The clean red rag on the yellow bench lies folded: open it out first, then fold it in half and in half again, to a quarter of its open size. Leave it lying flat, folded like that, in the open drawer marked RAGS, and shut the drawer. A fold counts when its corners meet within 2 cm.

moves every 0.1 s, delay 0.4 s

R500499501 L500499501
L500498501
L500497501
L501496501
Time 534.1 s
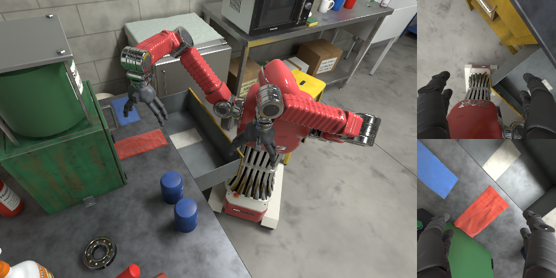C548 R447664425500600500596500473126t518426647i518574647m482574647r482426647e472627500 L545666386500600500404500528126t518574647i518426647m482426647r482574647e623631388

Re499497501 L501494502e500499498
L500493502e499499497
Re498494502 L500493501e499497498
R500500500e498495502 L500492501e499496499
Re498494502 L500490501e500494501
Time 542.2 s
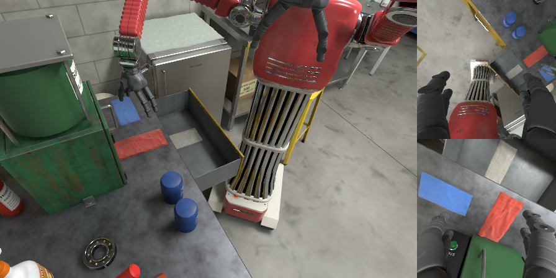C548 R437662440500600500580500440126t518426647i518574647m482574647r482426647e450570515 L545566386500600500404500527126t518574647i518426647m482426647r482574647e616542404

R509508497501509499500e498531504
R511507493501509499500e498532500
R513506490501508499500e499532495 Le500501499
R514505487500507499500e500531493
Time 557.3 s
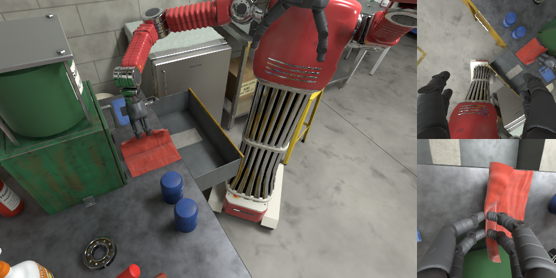C548 R441684420515596475548471417000t518492644i518507644m482507644r482492644e449610514 L545566386500600500404500527126t518574647i518426647m482426647r482574647e616543404

R497506504
R500500501499500499500
hold
hold
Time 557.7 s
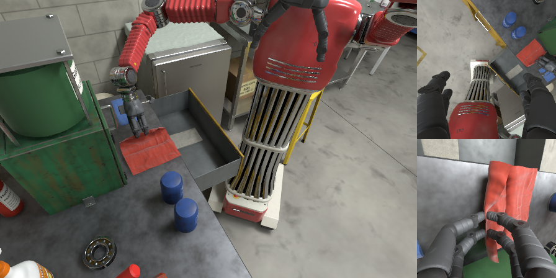C548 R438691425521590463546457422000t518492644i518507644m482507644r482492644e449604519 L545566386500600500404500527126t518574647i518426647m482426647r482574647e616543404

R500499501
Rt500527483i500462472r500537473
Rt500520489i500471481m500471481r500529482
Rt500503497i500493495m500493495r500508495
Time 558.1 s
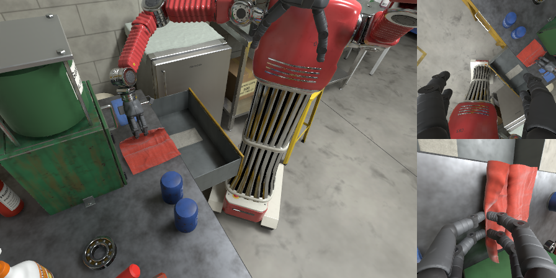C548 R438691425522590462546456423000t518492644i518507644m482507644r482492644e449604519 L545566386500600500404500527126t518574647i518426647m482426647r482574647e616543404

R501498501t500489502i500512502m500512502r500489502
Rt500486502i500516502m500516502r500485502
Rt500485503i500518503m500518503r500483503
Rt500494501i500509501m500509501r500492501
Rt500499500i500502500m500502500
hold
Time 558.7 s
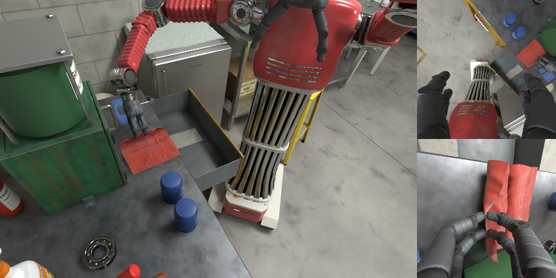C548 R438691425522590462546456423008t518487645i518511644m482511644r482489644e449604519 L545566386500600500404500527126t518574647i518426647m482426647r482574647e616543404

R499496501501500501500t500504499i500494499m500494499r500506499
R499494502503500502500t500501500i500499500m500500501r500501500
R499490503507500504500t500502500i500497500m500498500r500503500
R498486505511500506500t500505499i500493498m500493498r500507498
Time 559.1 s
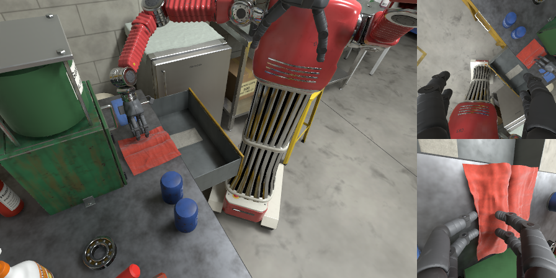C548 R438691425522590462546456423030t518477647i518523646m482523646r482477646e449604519 L545566386500600500404500527126t518574647i518426647m482426647r482574647e616543404

R497487504513500508500t500499500i500502500m500501500r500498500
R498492502514499508500r500497501
R499495500514499508500
R498496500514499509500
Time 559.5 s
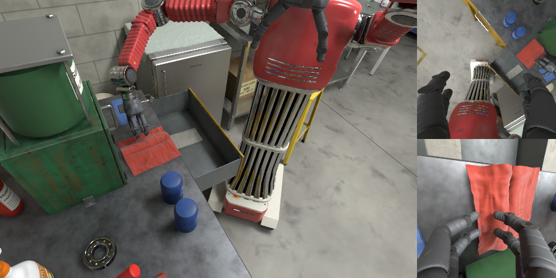C548 R437688427518593469547464419024t518480646i518520646m482521646r482480646e449603518 L545566386500600500404500527126t518574647i518426647m482426647r482574647e616543404

R499496500511499507500r500499500
R500496500508499505500
R500498500505500503500
R500499501
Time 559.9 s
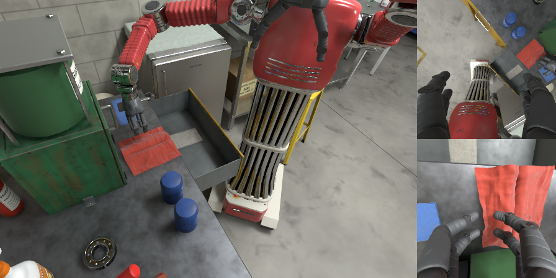C548 R436685428506599489551488415027t518478646i518521646m482521646r482479647e449612512 L545566386500600500404500527126t518574647i518426647m482426647r482574647e616543404

hold
hold
R505499494
R511500486
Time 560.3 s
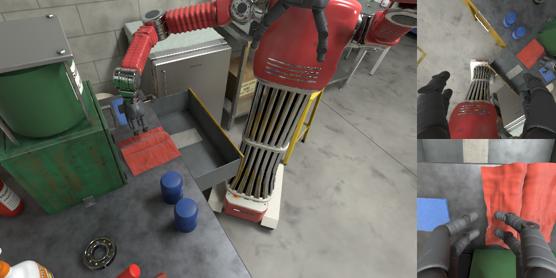C548 R435684428500600501552500415027t518478646i518522646m482522646r482478646e450615508 L545566386500600500404500527126t518574647i518426647m482426647r482574647e616543404

R517501477
R520502472499499500500
R521503471
R518504475
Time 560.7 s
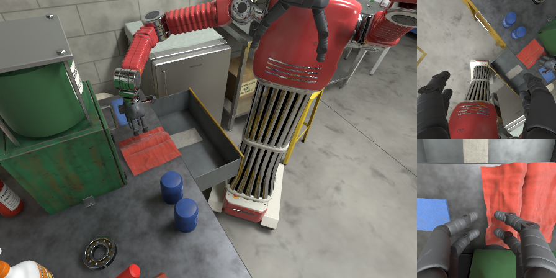C548 R437685426500600501552501415027t518478646i518522646m482522646r482478646e450617505 L545566386500600500404500527126t518574647i518426647m482426647r482574647e616543404

R513508483
R505512494
R500512502
R497510507
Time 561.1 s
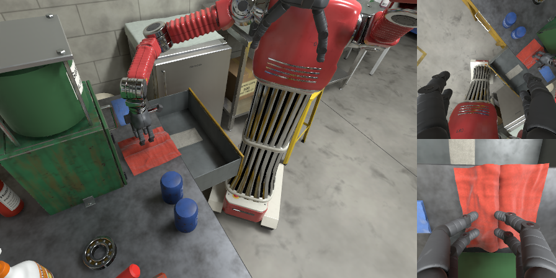C548 R445686414500600500553500415027t518478646i518522646m482522646r482478646e454625494 L545566386500600500404500527126t518574647i518426647m482426647r482574647e616543404

R496507507
R497505505
R498503504
R499502503
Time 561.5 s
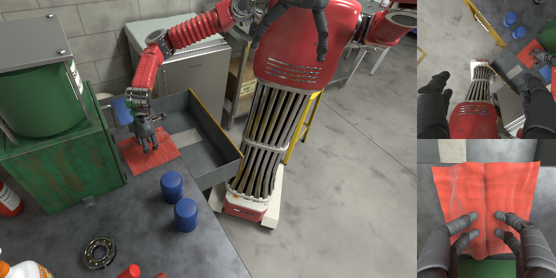C548 R447691412500600500553500415027t518478646i518522646m482522646r482478646e455628494 L545566386500600500404500527126t518574647i518426647m482426647r482574647e616543404

hold
hold
hold
R499493502
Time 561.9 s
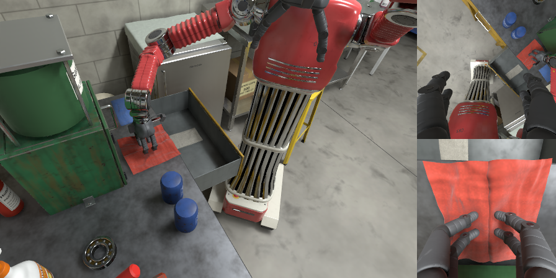C548 R445694413500600500553500415027t518478646i518522646m482522646r482478646e455628495 L545566386500600500404500527126t518574647i518426647m482426647r482574647e616543404

R497486504
R494481509
R491480515
R486484523
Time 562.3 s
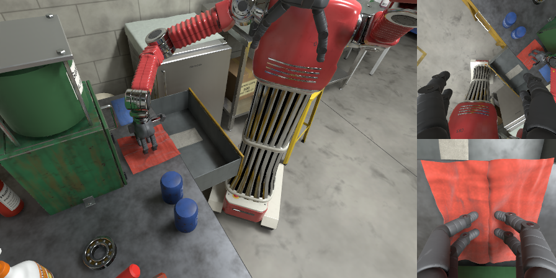C548 R445694414500600500553500415027t518478646i518522646m482522646r482478646e454627495 L545566386500600500404500527126t518574647i518426647m482426647r482574647e616543404

R483489528
R485493525
R489495518
R494496509
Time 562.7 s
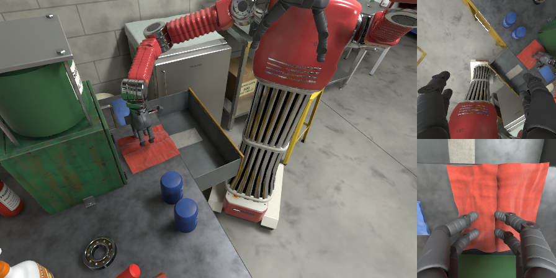C548 R441686420500600500553500415027t518478646i518522646m482522646r482478646e452621502 L545566386500600500404500527126t518574647i518426647m482426647r482574647e616543404

hold
R500499501
hold
hold
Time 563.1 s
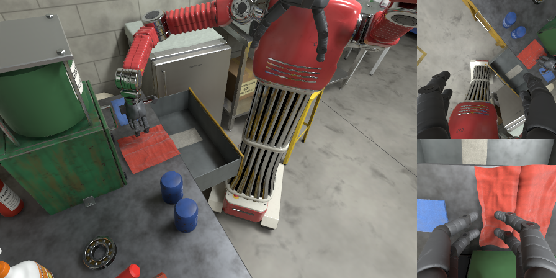C548 R436684428500600499553500415027t518478646i518522646m482522646r482478646e450614509 L545566386500600500404500527126t518574647i518426647m482426647r482574647e616543404

hold
R501505500500501500500
R502511500
R502516500
R501518500
R501515500
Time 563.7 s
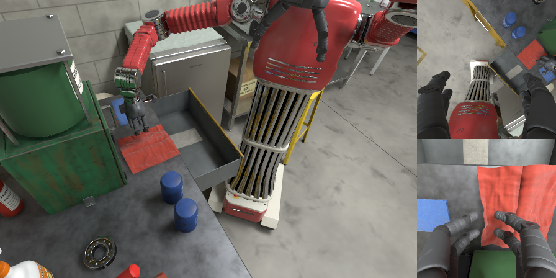C548 R436685428500600500552500415027t518478646i518522646m482522646r482478646e450615509 L545566386500600500404500527126t518574647i518426647m482426647r482574647e616543404

R501510500
R500505501
R500502501
hold
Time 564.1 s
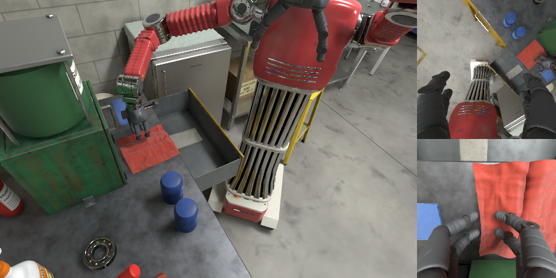C548 R437693428500600500552500415027t518478646i518522646m482522646r482478646e451618508 L545566386500600500404500527126t518574647i518426647m482426647r482574647e616543404

hold
R500499501501500500500
R500500501
hold
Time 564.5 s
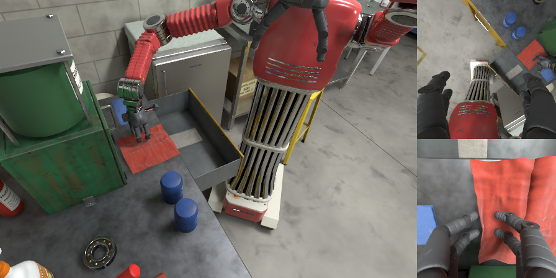C548 R437695428500600500552500415027t518478646i518522646m482521646r482478646e451619507 L545566386500600500404500527126t518574647i518426647m482426647r482574647e616543404

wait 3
Rt500503500i500498500m500497500r500503500
Rt500506500i500494500m500494500r500507500
Rt500509500i500491500r500505500
Rt500504500i500496500r500505500
Rt500504500i500496500m500496500r500505500
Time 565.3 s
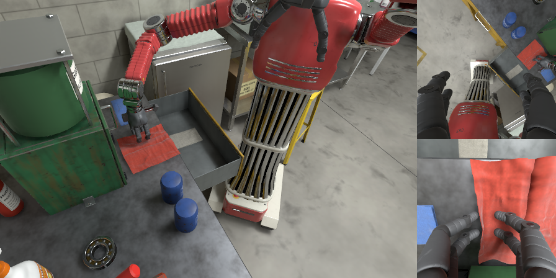C548 R437695428500600500552500415027t518479646i518522646m482521646r482479646e451619507 L545566386500600500404500527126t518574647i518426647m482426647r482574647e616543404

Ri500497500
Rt500505498i500493498m500493498r500508497
Rt500516492i500477489m500478489r500523488
Rt500523487i500468481m500468481r500532480
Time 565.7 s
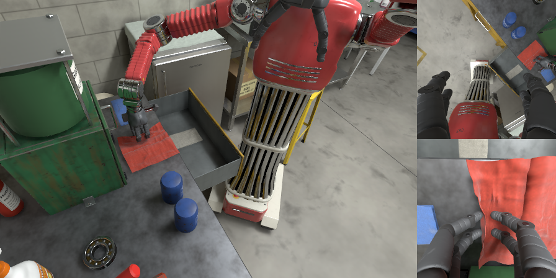C548 R437695428500600500552500415013t518486646i518515646m482515646r482485647e451619507 L545566386500600500404500527126t518574647i518426647m482426647r482574647e616543404

Rt500516492i500478487m500477487r500523487
Rt500513494i500481490m500481490r500519490
Rt500511495i500484492m500483492r500517492
Rt500510496i500486493m500485494r500515493
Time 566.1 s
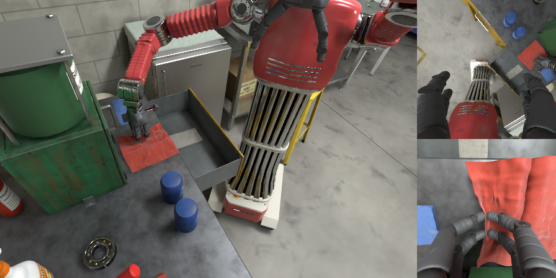C548 R437695428500600501552500415000t518492644i518507644m482508643r482493644e451620507 L545566386500600500404500527126t518574647i518426647m482426647r482574647e616543404

Rt500508496i500487494m500487494r500513494
Rt500507497i500489495m500489495r500512495
R501495500t500514493i500479489m500479489r500522489
R501489499499500500500t500524485i500466477m500466477r500534477
R502482497t500527483i500463474m500463474r500537473
R504476495i500463473m500463473r500537473
R507474490
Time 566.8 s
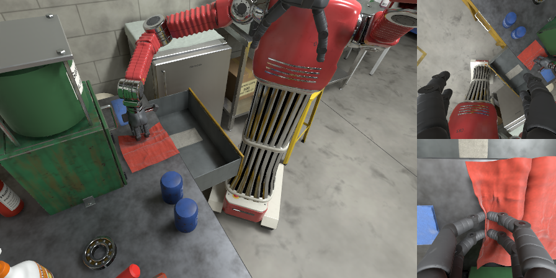C548 R437694428500600501552500415000t518493644i518508644m482508644r482492644e451619507 L545566386500600500404500527126t518574647i518426647m482426647r482574647e616543404

R510477484
R513483480502500501500
R514488478503500502500
R515493477504500503500
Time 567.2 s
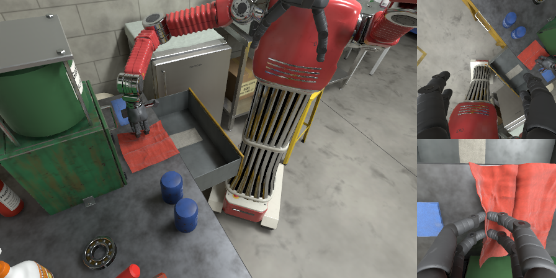C548 R438687426500600500552500415000t518493644i518507644m482508644r482493644e450617507 L545566386500600500404500527126t518574647i518426647m482426647r482574647e616543404

R517498475504500503500
R517503475504500503500
R516508476505500503500
R513513480505500503500
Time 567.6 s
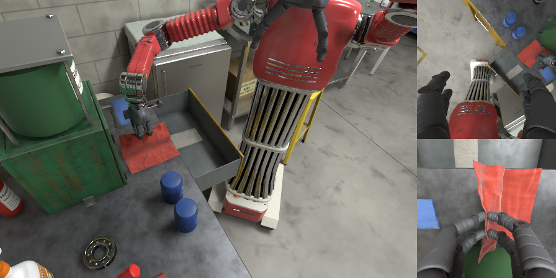C548 R444680415498600504552505415000t518493644i518507644m482508644r482493644e452623495 L545566386500600500404500527126t518574647i518426647m482426647r482574647e616543404

R512518482504500503500
R509519486504500503500
R506516492504500503500
R503509497t500526483
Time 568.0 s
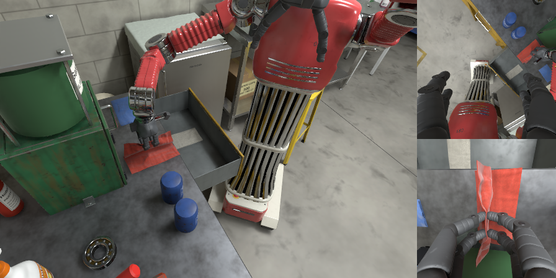C548 R451684405494599511552513415000t518493644i518507644m482508644r482493644e458628480 L545566386500600500404500527126t518574647i518426647m482426647r482574647e616543404

R502503499500500501500t499527482i500465475m500463473r500538473
R500500501
hold
hold
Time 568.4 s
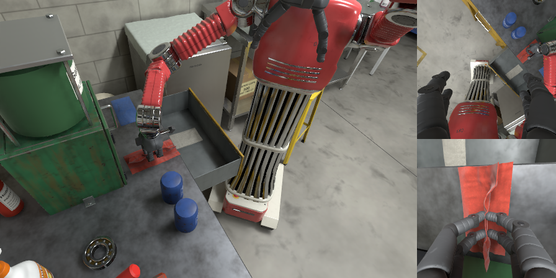C548 R453691400490598517551519416000t520493645i518505643m482508644r482493644e462632473 L545566386500600500404500527126t518574647i518426647m482426647r482574647e616543404

hold
hold
hold
Rt499520487i500474483m500470481r500529481
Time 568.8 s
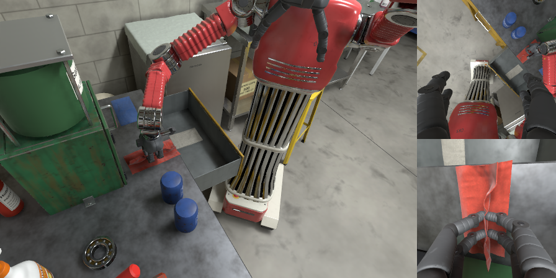C548 R453691400490598516551519416000t520493645i518505643m482508644r482493644e462632473 L545566386500600500404500527126t518574647i518426647m482426647r482574647e616543404

Rt499504497i500494497m500490496r500509495
Rt499491501i500511503m500508502r500491502
Rt499489502i500516505m500512503r500488503
Rt499488502i500518505m500514503r500487503
Rt500495501i500509502m500507501r500493501
Rt500499500i500502500r500498500
R501498501m500499500
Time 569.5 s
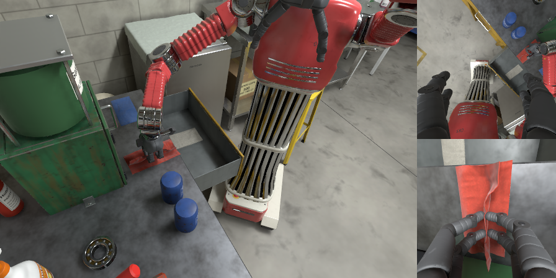C548 R453691400490598516551519416010t519486646i518512645m482513645r482487645e462632473 L545566386500600500404500527126t518574647i518426647m482426647r482574647e616543404

R501496501t500501500
R500493501499498499500i500499500
R500487501497494497500
R500481501495491495500
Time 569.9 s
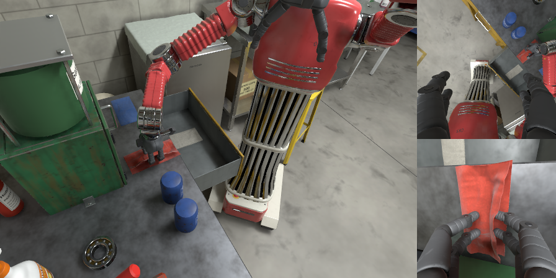C548 R453691400490598516551519416024t519480647i518520647m482520646r482480647e462632473 L545566386500600500404500527126t518574647i518426647m482426647r482574647e616543404

R500482501494491495500
R500485501495493496500
R500491501498496497500
hold
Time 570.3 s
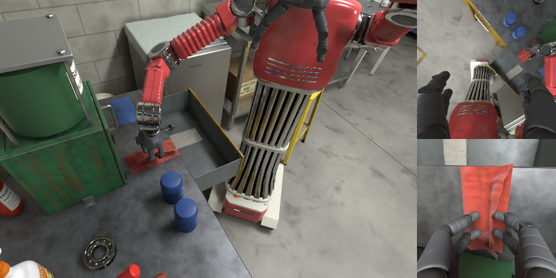C548 R453687400492599512558514420022t519481647i518519647m482519647r482481647e460630476 L545566386500600500404500527126t518574647i518426647m482426647r482574647e616543404

R500499501500500500500
hold
R500498501t500499500i500501500m500501500r500499500
R500498501500497500500t500496500i500504500m500504500r500496500
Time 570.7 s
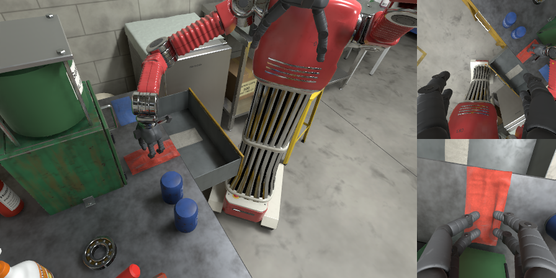C548 R453683400496600507564508424022t519481647i518519647m482519647r482481647e458628478 L545566386500600500404500527126t518574647i518426647m482426647r482574647e616543404

R501499500500492499500
R501499501500487499500
R500498501500484499500i500501500r500499500
R500498501499482498500
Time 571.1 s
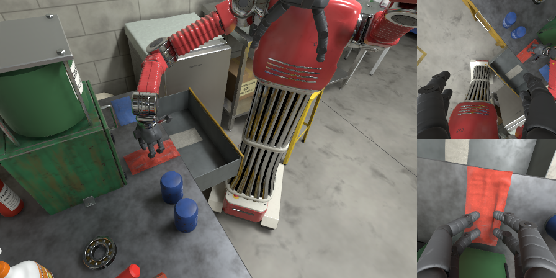C548 R453683401496600507565508425025t519480647i518520647m482520647r482479647e458628479 L545566386500600500404500527126t518574647i518426647m482426647r482574647e616543404

R500499501499482498500
R501499502500482499500
R501498501500481499500
R500498501500482498500
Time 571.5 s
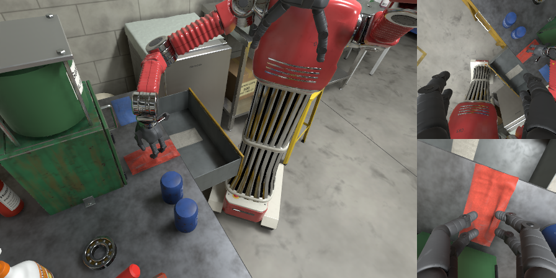C548 R453683400497600505581506442030t519477647i518523647m482523647r482477647e457627479 L545566386500600500404500527126t518574647i518426647m482426647r482574647e616543404

R500499501500482498500
R500499501499482499500
R500499501499482499500
R501499502499482499500
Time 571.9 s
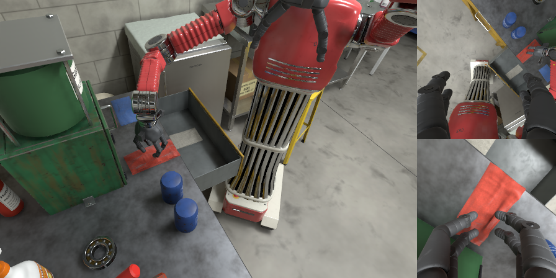C548 R454683401497600504594504467030t519477647i518523647m482523647r482477647e457626480 L545566386500600500404500527126t518574647i518426647m482426647r482574647e616543404

R501499502499481499500
R500498501500482499500
R500498501500482499500
R501499501499482499500
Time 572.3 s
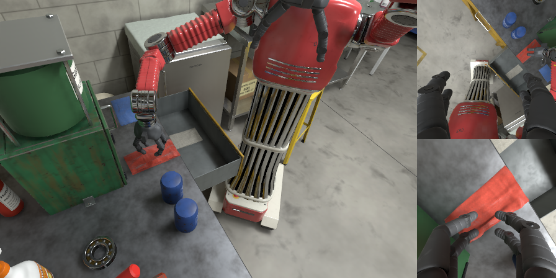C548 R454683401498600503600502494030t519477647i518523647m482523647r482477647e456625482 L545566386500600500404500527126t518574647i518426647m482426647r482574647e616543404

R500499501499482499500
R500498501499482500500
R500498501499483500500
R501498501499485499500
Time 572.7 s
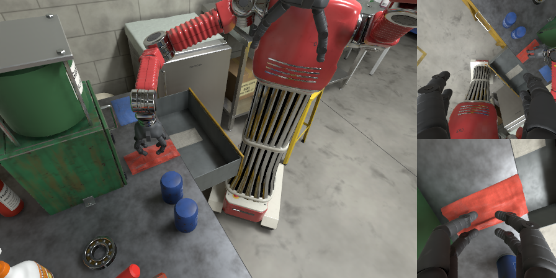C548 R454683401499600501597501523030t519477647i518523647m482523647r482477647e455624482 L545566386500600500404500527126t518574647i518426647m482426647r482574647e616543404

R501498501499489499500
R500499501500494500500
R500499501
hold
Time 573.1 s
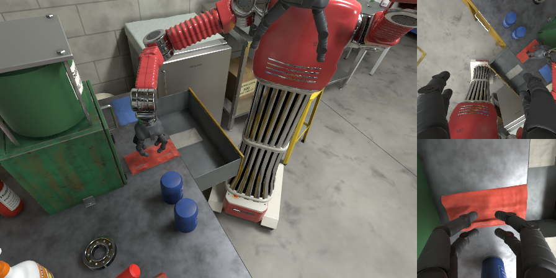C548 R454683401500600500588500547030t519477647i518523647m482523647r482477647e455623483 L545566386500600500404500527126t518574647i518426647m482426647r482574647e616543404

hold
R499504499
R498511498
R498517497
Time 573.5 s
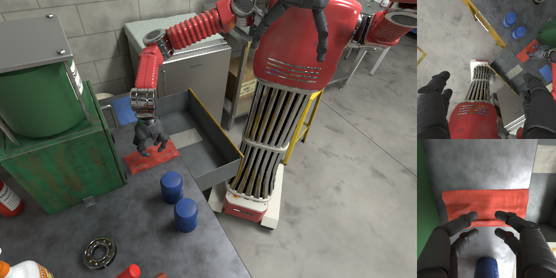C548 R454683401500600500586500552030t519477647i518523647m482523647r482477647e455623483 L545566386500600500404500527126t518574647i518426647m482426647r482574647e616543404

R498520497
R499516499
R499511500
R500505500
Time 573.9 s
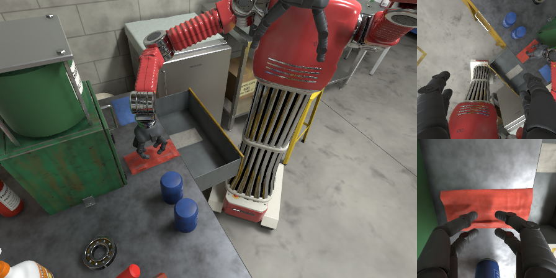C548 R453688400500600500586500551030t519477647i518523647m482523647r482477647e456625482 L545566386500600500404500527126t518574647i518426647m482426647r482574647e616543404

R500502501
R500500501
hold
hold
